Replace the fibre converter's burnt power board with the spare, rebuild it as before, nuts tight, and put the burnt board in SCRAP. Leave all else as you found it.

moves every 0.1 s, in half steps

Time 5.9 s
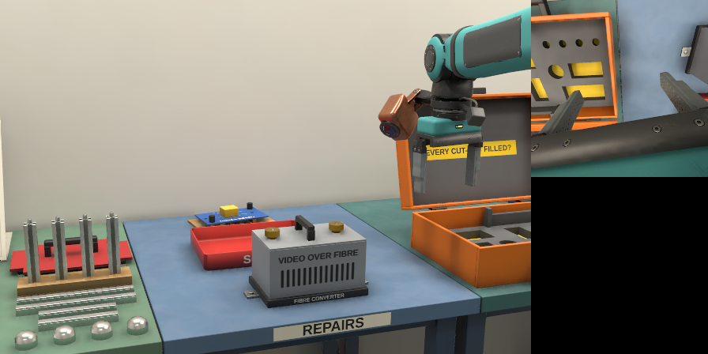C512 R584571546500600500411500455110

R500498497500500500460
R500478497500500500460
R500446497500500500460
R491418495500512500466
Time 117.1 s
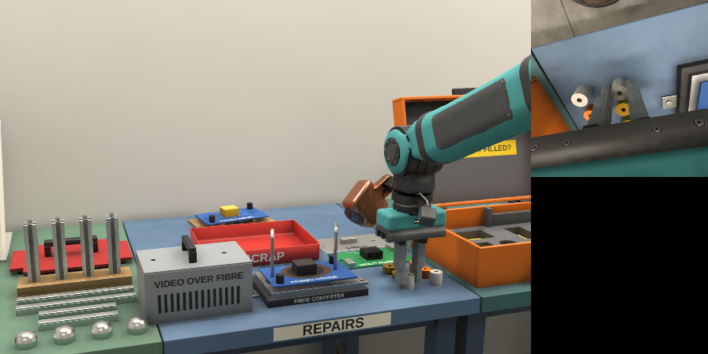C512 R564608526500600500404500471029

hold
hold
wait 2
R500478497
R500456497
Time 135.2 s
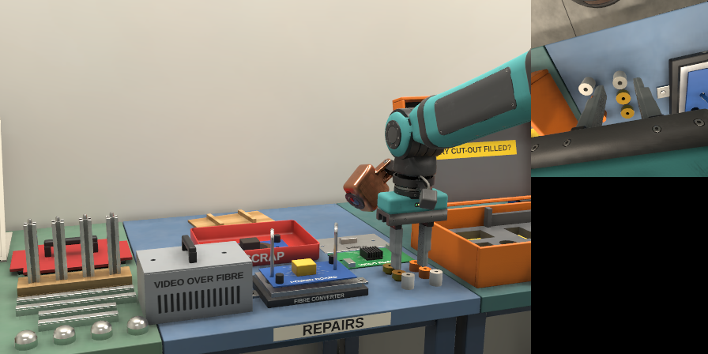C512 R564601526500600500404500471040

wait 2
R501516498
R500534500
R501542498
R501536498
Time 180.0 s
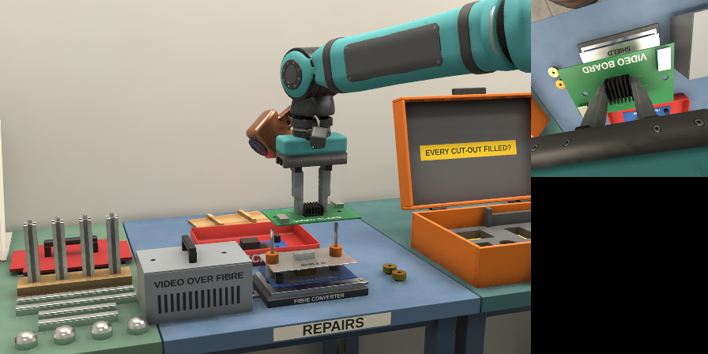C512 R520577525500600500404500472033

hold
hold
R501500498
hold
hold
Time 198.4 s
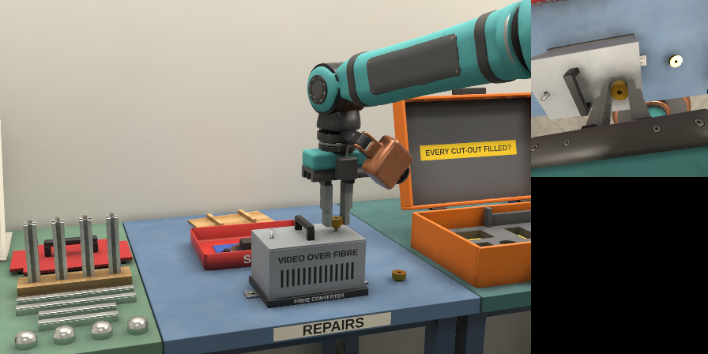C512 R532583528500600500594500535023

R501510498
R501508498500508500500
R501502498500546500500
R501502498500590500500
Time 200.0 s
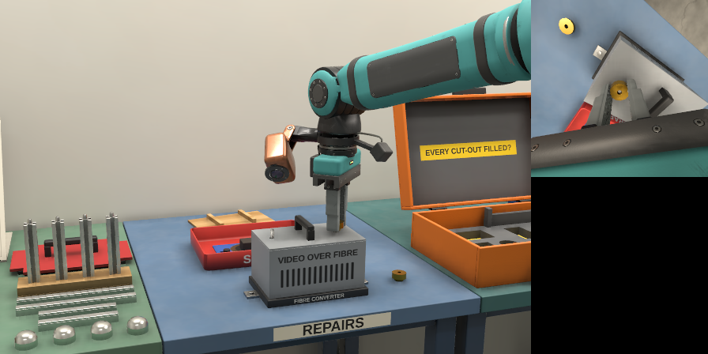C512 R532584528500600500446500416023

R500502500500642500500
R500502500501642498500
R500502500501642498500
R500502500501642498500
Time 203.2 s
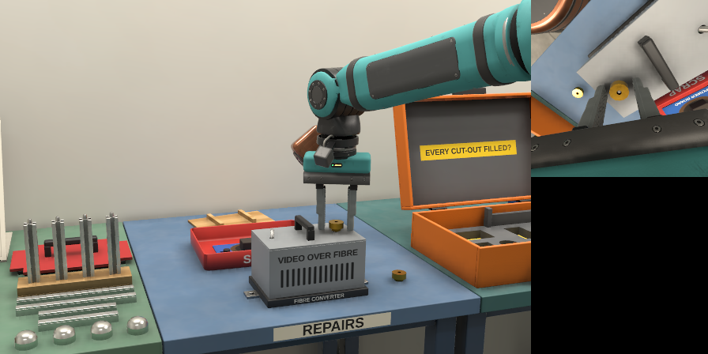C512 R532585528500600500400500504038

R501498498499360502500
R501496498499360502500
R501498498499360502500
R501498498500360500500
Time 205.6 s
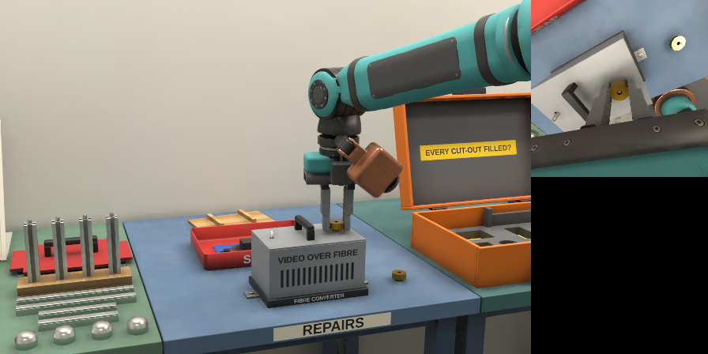C512 R532585528500600500600500494024

R501498498500640500500
R501498498500642500500
R501498498500642500500
R501498498500640500500
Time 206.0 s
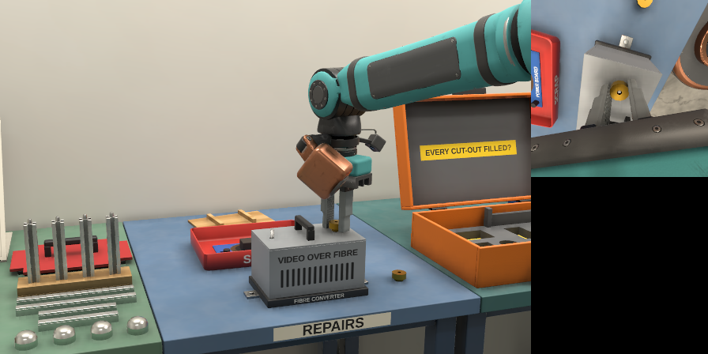C512 R532585528500600500562500422024

R501498498500640500500
R501498498500640500500
R501498498500640500500
R501498498500640500500
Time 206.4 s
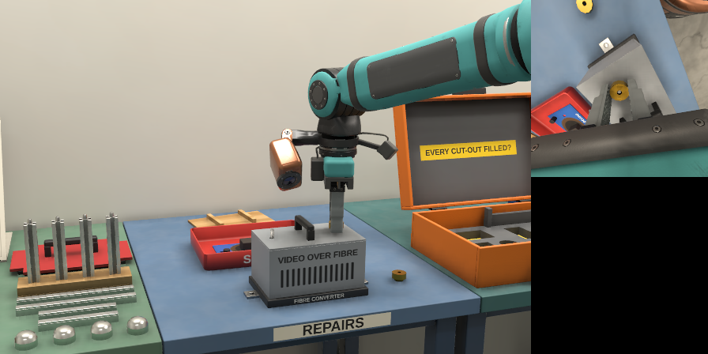C512 R532585528500600500495500400024

R501498498500640500500
R501498498500640500500
R501498498500640500500
R501498498500640500500
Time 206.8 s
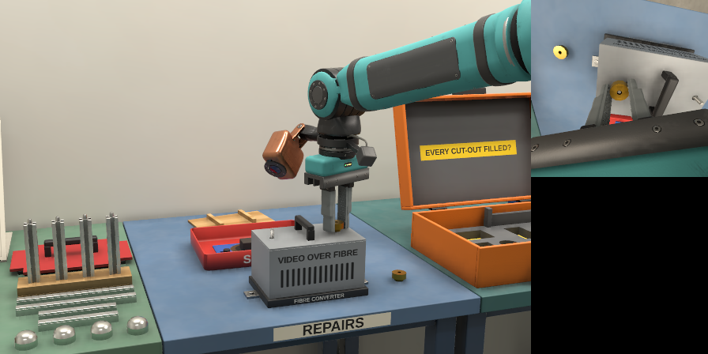C512 R532585528500600500416500445024

R501498498500640500500
R501498498500640500500
R501498498500640500500
R501498498500640500500
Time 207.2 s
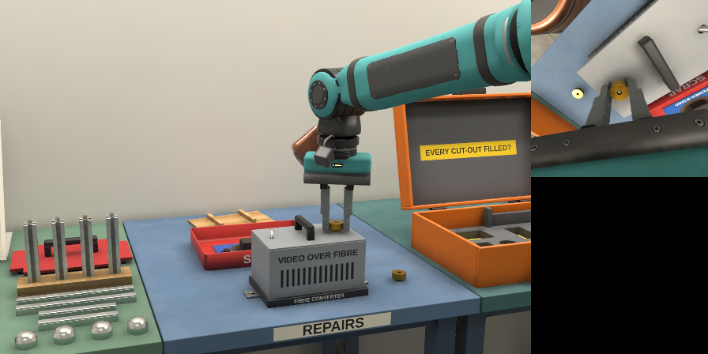C512 R532585528500600500403500525024

R501498498500640500500
R501498498500640500500
R501498498501640498500
R501498498501640498500
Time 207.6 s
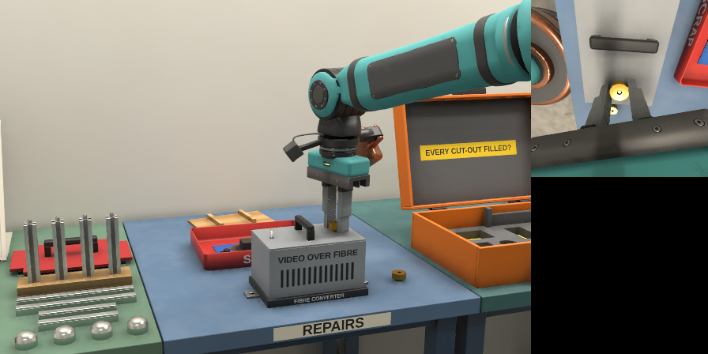C512 R532585528500600500454500589024

R501498498500640500500
R501498498500640500500
R501498498500640500500
R501498498500632500500
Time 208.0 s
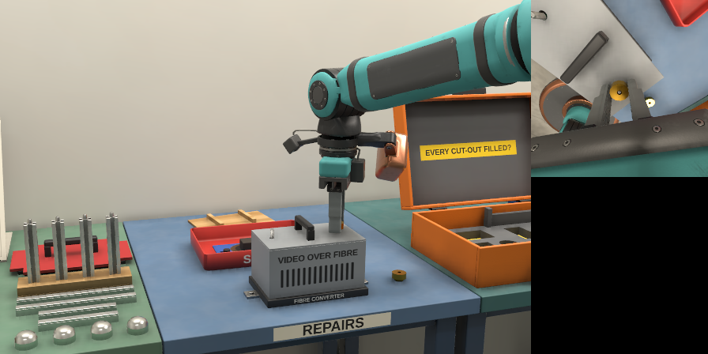C512 R532585528500600500534500594024

R500498500500594500500
R500498500500550500500
hold
hold
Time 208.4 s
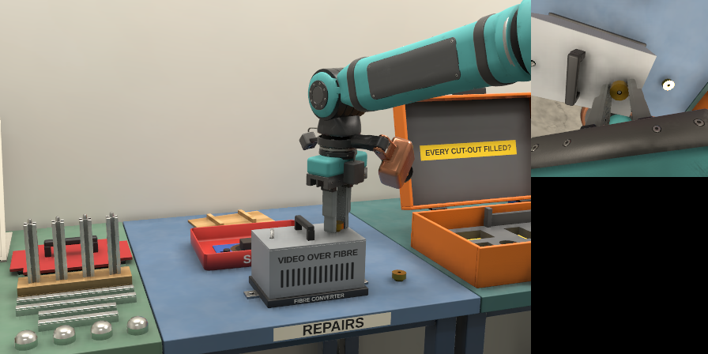C512 R532585528500600500570500572024

hold
R500498500500452500514
R500498500500406500500
R501498498500370500500
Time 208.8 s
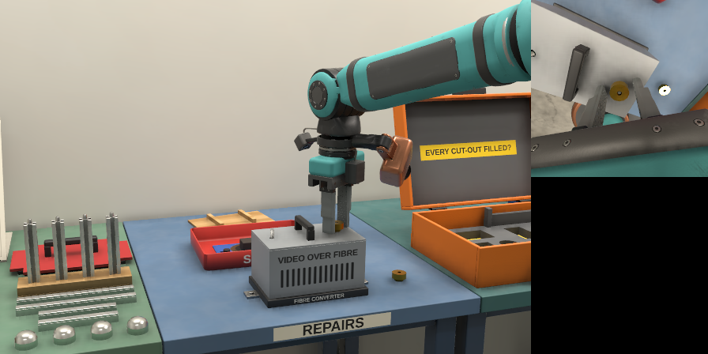C512 R532585528500600500552500585038

R503498497500362500500
R503496497500360500500
R501498498502360501500
R500498497502360501500
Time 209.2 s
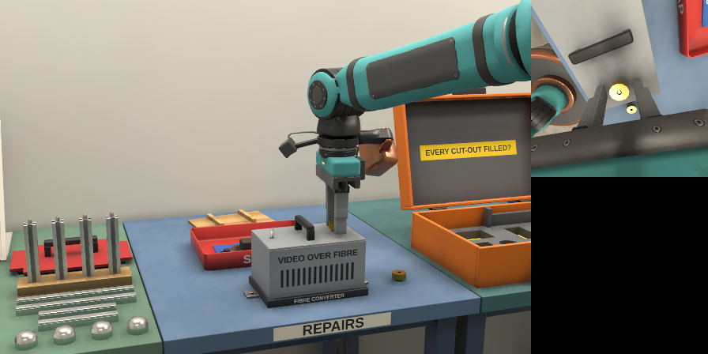C512 R532585528500600500473501596038

R500498497502360501500
R501496498500360500500
R501496498500360500500
R501498498500360500500
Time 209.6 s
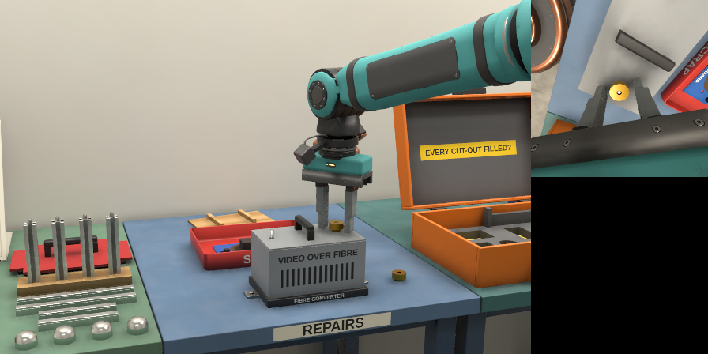C512 R532585528500600500410500545038

R501498498500360500500
R501498498499360502500
R501498498499360502500
R501498498499360502500
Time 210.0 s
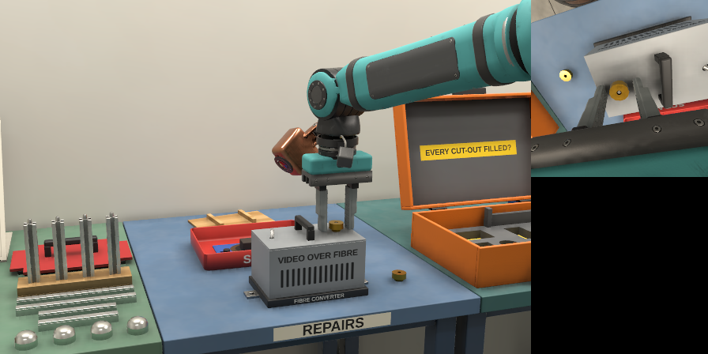C512 R532585528500600500407500464038

R501498498502360501500
R501496498500360500500
R501496498500360500500
R500498500499360502500
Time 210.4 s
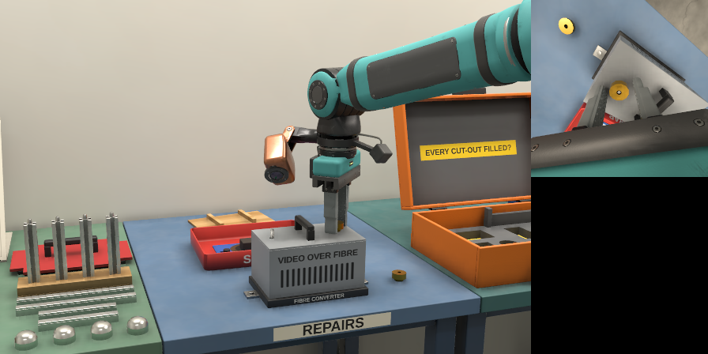C512 R532585528500600500464501407038

R500498500499360502500
R501498498500360500500
R501498498500360500500
R501498498498360499500
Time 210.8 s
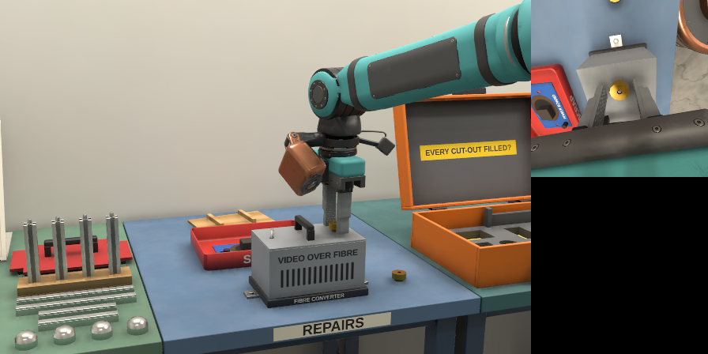C512 R532585528500600500545501411038

R501498498498360499500
R501498498500360500500
R501498498500360500500
R501496498500360500500
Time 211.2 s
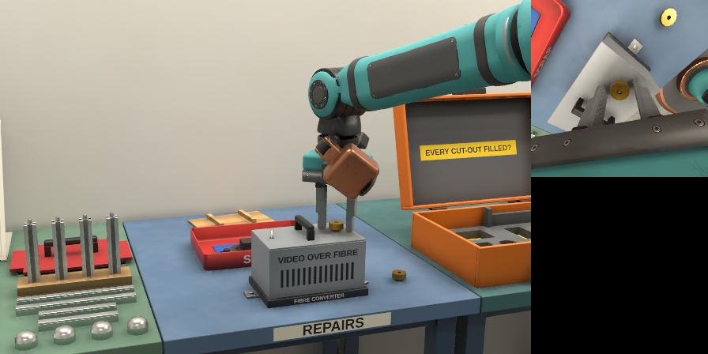C512 R532585528500600500597500474038

R501498498500368500500
R501498498500406500500
hold
hold
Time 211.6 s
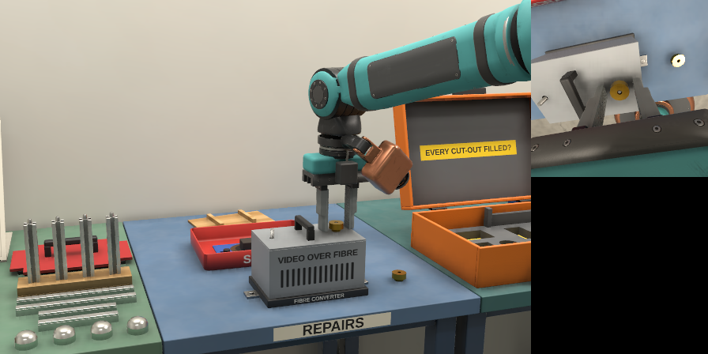C512 R532585528500600500594501534038

hold
hold
R501498498501546498462
R501498498500592500500
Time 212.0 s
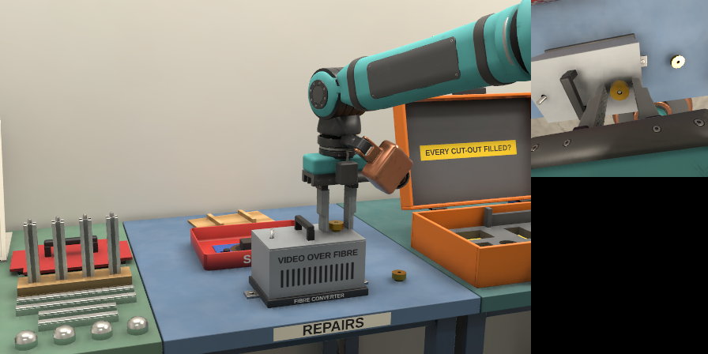C512 R532585528500600500595500530026

R501498498500628500500
R501498498500638500500
R501498498500640500500
R501498498500640500500
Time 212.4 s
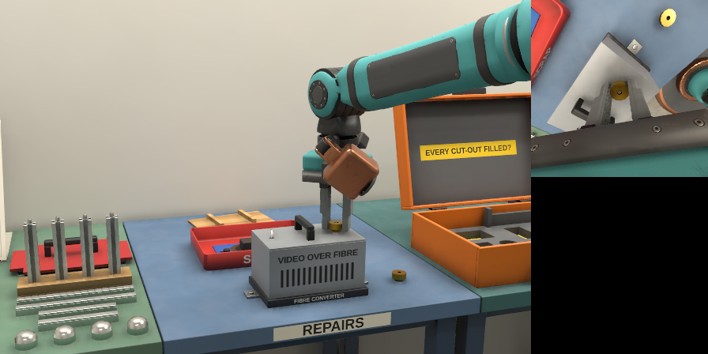C512 R532585528500600500589500454024

R501498498500640500500
R501498498500640500500
R501498498500640500500
R501498498500640500500
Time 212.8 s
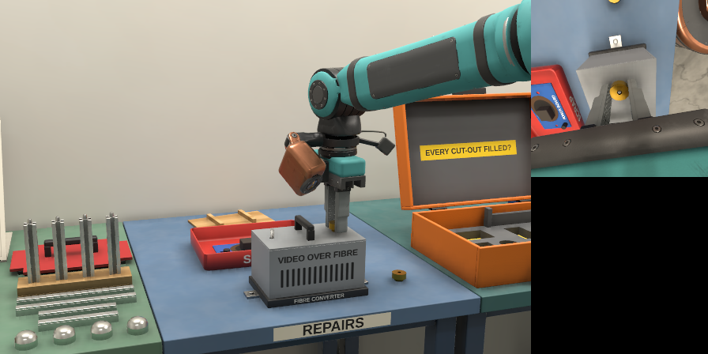C512 R532585528500600500526500403024

R501498498500640500500
R501498498500640500500
R500498500500642500500
R500498500500640500500
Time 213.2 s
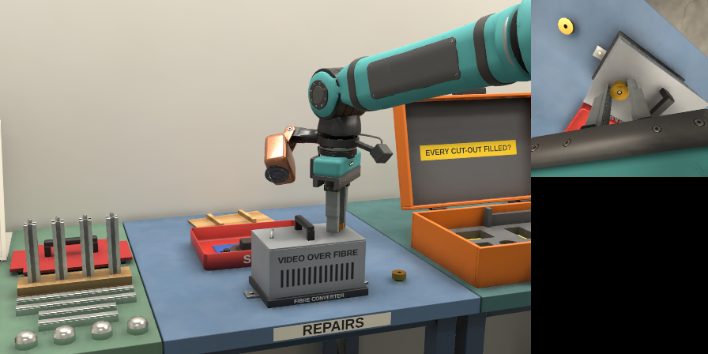C512 R532585528500600500446500416024

R500498500500640500500
R500498500501640498500
R500498500501640498500
R500498500501640498500
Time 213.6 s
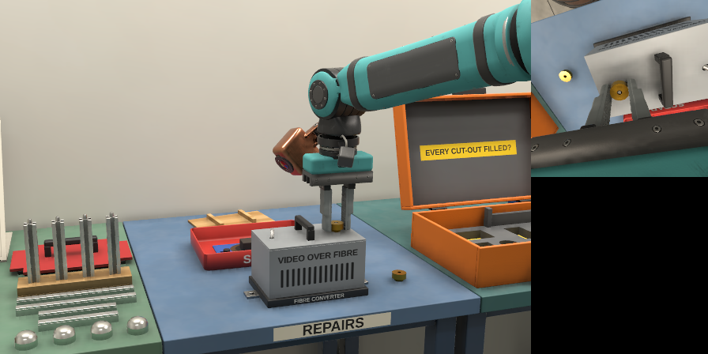C512 R532585528500600499401500484024

R501498498501640498500
R501498498501640498500
R501498498501640498500
R501498498501640498500
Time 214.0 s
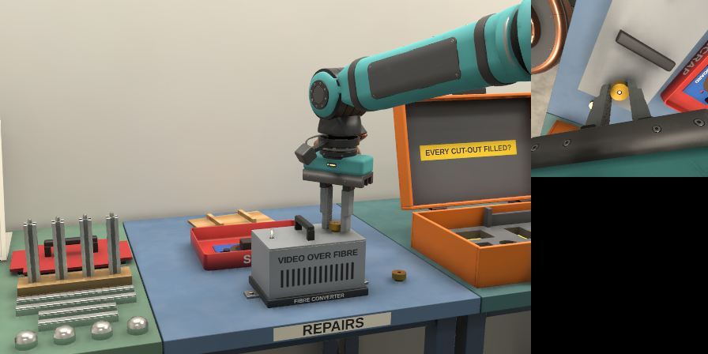C512 R532585528499600500422500562024

R501498498501640498500
R501498498500640497500
R501498498498640499500
R501498498500640500500
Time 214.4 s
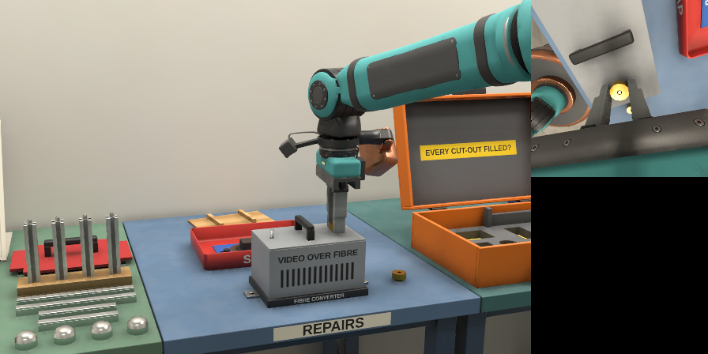C512 R532585528500600500493500600024

R501498498500640500500
R501498498500634500500
R501498498500594500500
R501498498500550500500
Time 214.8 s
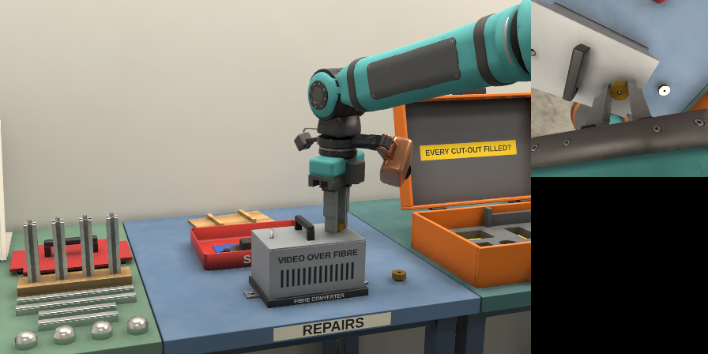C512 R532585528500600500560500580024

hold
hold
hold
R501498498500454500514
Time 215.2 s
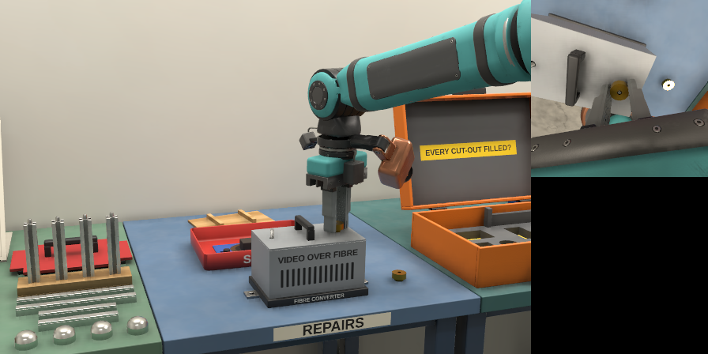C512 R532585528500600500570500572024

R501498498500408500500
R501498498500372500500
R501498498500362500500
R501498498500360500500
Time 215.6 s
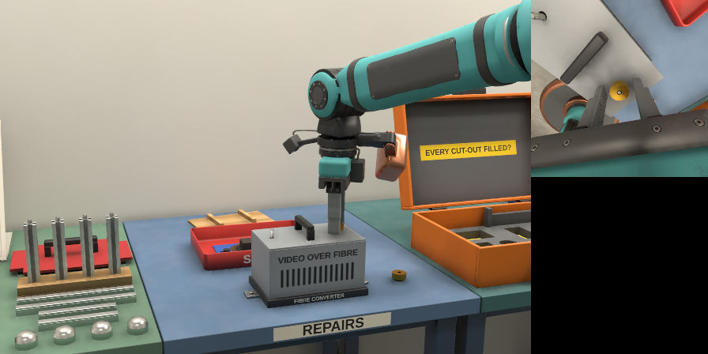C512 R532585528500600500515500599038

R501498498500360500500
R501498498500360500500
R501498498500360500500
R501498498502360501500
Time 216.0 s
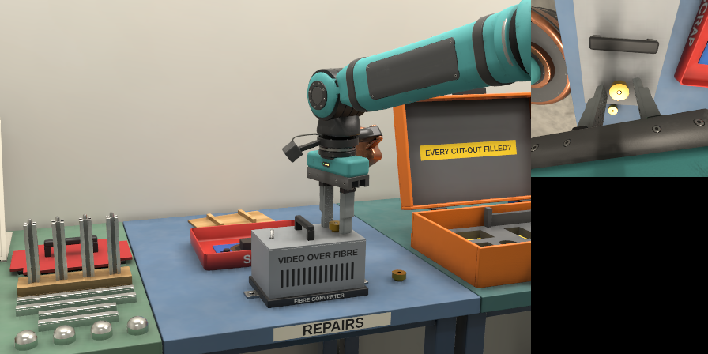C512 R532585528500600500436501577038

R501498498502360501500
R501498498502360501500
R501498498500360500500
R501498498500360500500
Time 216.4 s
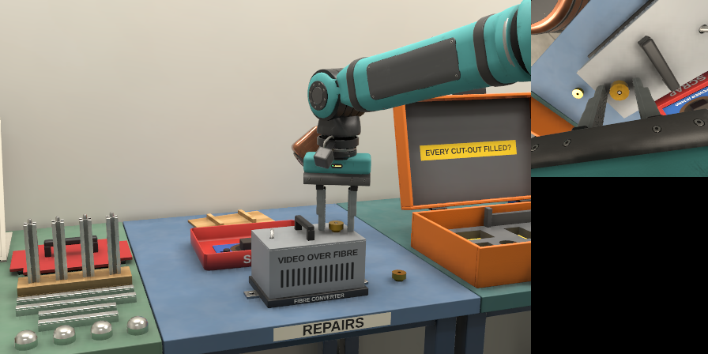C512 R532585528500600500400500505038

R501496498499360502500
R501496498499360502500
R501498498499360502500
R501498498500360500500
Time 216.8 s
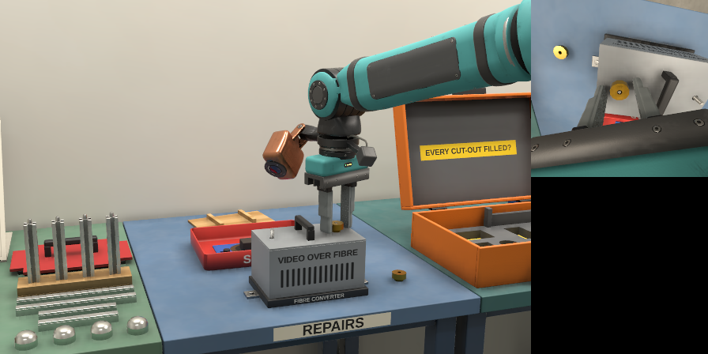C512 R532585528500600500429500429038

R501498498500360500500
R501498498500360500500
R501498498500360500500
R500498500500360500500
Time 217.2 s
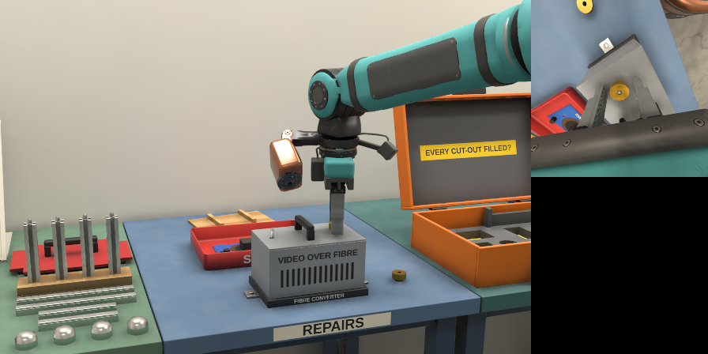C512 R532585528500600500505500400038

R500498500500360500500
R501498498498360499500
R501498498498360499500
R501498498498360499500
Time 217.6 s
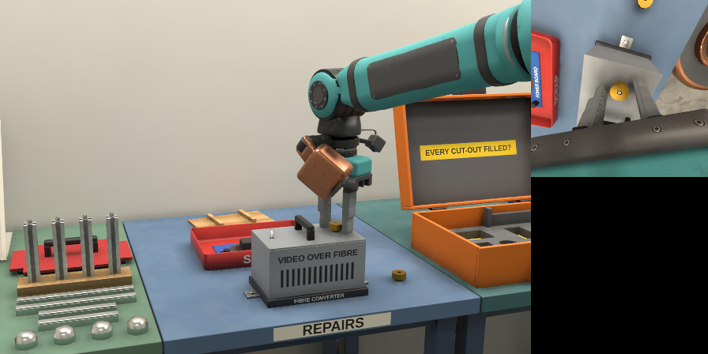C512 R532585528500600500577500437038

R500498497500360500500
R500498497500360500500
R501498498500368500500
R501498498500406500500
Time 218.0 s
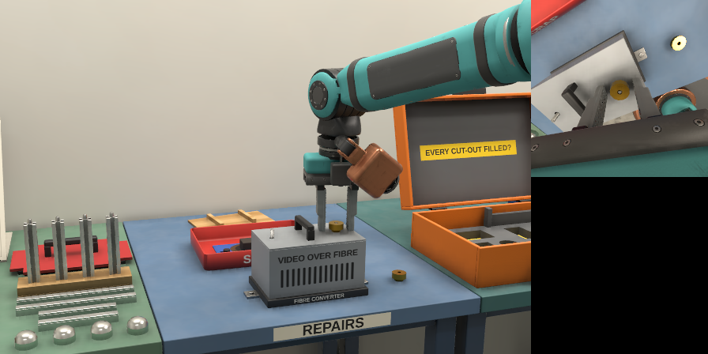C512 R532585528500600500599500514038

hold
R501498498500484500500
hold
hold
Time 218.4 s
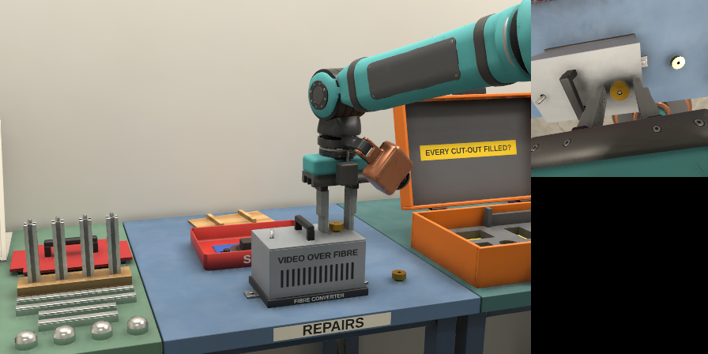C512 R532585528500600500593500535038

hold
R501496498500548500462
R501498498500594500500
R501498498500628500500
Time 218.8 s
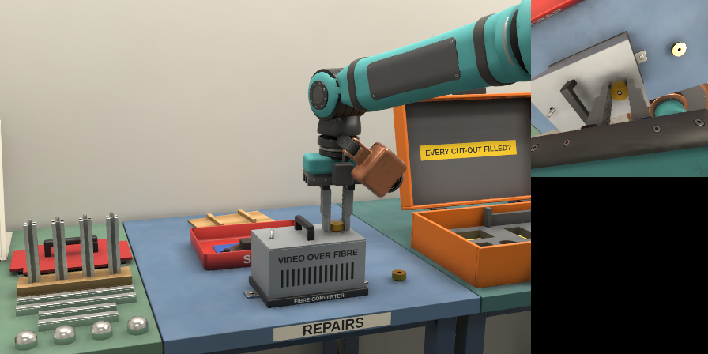C512 R532585528500600500600500504023

R501498498500638500500
R501498498500640500500
R500498497500640500500
R500498497500640500500
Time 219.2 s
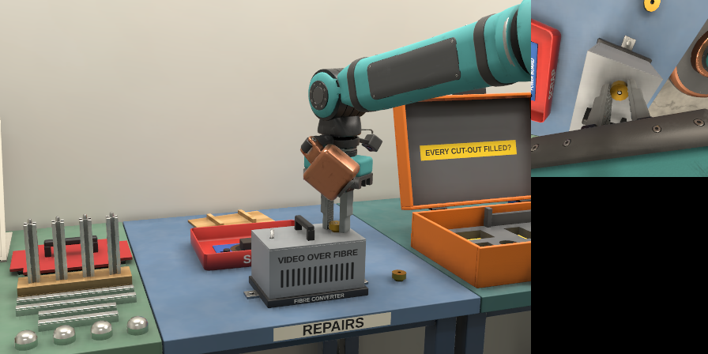C512 R532585528500600500570500429023

R500498497500640500500
R500498497500640500500
R501498498500640500500
R501498498500640500500
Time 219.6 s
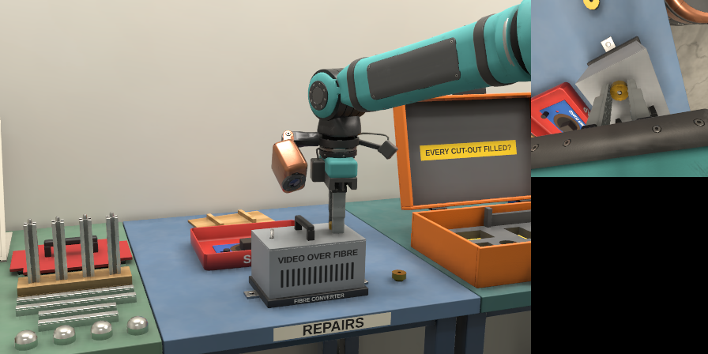C512 R532585528500600500495500400023

R500498500500640500500
R500498500500640500500
R500498500500640500500
R500498500502640501500
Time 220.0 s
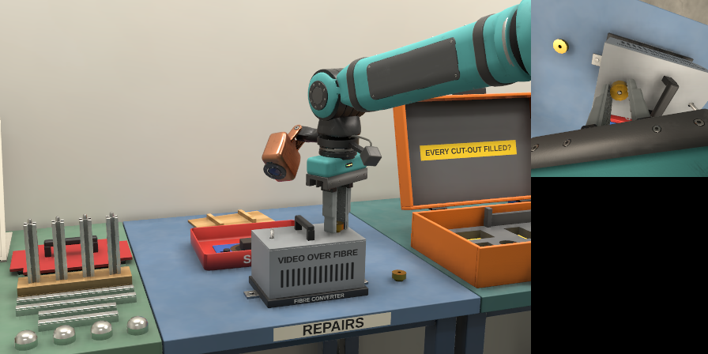C512 R532585528500600499423500437023

R500498500503640500500
R500498500501640498500
R500498500501640498500
R500498500501640498500
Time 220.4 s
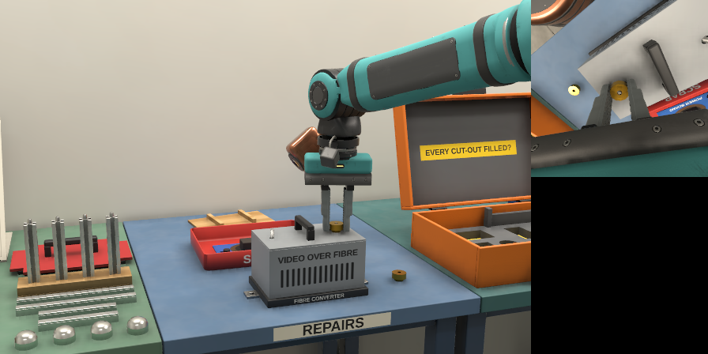C512 R532585528500600499401500515023

R500498500501640498500
R501498498501640498500
R501498498501640498500
R501498498501640498500
